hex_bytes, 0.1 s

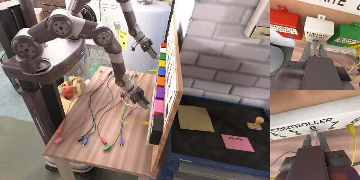R 127 679 695, 70 70 -12, -17 0 -99, 30. L 182 515 1030, 70 70 -13, -17 0 -99, 30. Base. Camera 769, 5 63 77, 100 -8 0

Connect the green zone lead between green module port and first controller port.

7C280872C7E87F580DAD37AC7FA7778397F37E7AD9800800800
